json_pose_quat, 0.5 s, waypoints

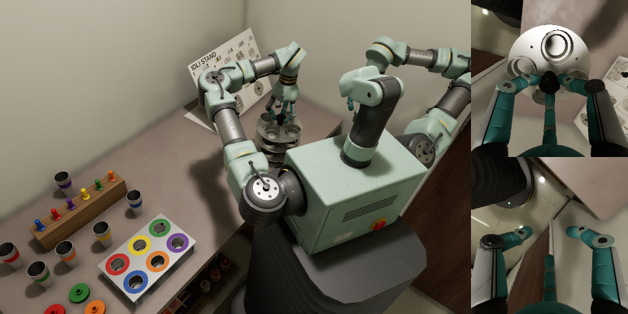R 345 -329 215, -1 0 -100, 58 -81 -1, 61, tips 0 -39 147, 33 19 147, -33 19 147. L 457 -80 185, 0 0 -100, 27 96 0, 29, tips 0 23 147, 19 -12 146, -19 -10 146. Base. Camera -360 479 969, 63 -30 -72, -39 -92 4
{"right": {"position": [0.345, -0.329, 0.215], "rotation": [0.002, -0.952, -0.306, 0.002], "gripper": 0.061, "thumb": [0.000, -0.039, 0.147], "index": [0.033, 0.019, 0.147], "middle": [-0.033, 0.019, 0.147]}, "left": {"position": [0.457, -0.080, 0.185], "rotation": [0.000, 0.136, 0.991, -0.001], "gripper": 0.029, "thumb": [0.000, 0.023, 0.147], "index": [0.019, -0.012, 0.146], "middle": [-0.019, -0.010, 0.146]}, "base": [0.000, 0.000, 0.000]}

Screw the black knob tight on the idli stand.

{"right": {"rotation": [0.001, -0.952, -0.306, 0.002], "gripper": 0.062}, "left": {"rotation": [0.002, 0.698, 0.716, -0.001], "gripper": 0.014, "thumb": [0.000, 0.014, 0.143], "index": [0.008, -0.003, 0.140], "middle": [-0.006, -0.005, 0.140]}}
